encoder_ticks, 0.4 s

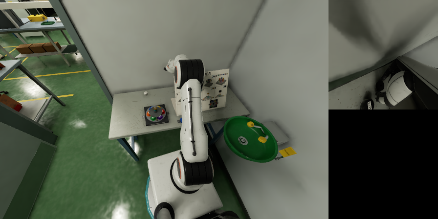R joints 12 44 78 -63 61 62, 718 -263 24, -18 -7 -98, 41 -91 -1, 27, tips 21 33 177, 21 100 178, 9 62 106, -14 57 94, -31 55 85. Torso joints 518. Base. Head -16 52. Camera 14 134 717, 58 -17 -79, -28 -96 0
2181,2552,2938,1330,2742,2752,27,21,33,177,21,100,178,9,62,106,-14,57,94,-31,55,85,518,0,0,2048,1861,2645

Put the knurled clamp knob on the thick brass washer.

2181,2553,2940,1329,2740,2756,24,21,37,177,21,97,178,9,62,105,-14,57,94,-30,55,85,518,0,0,2048,1861,2645
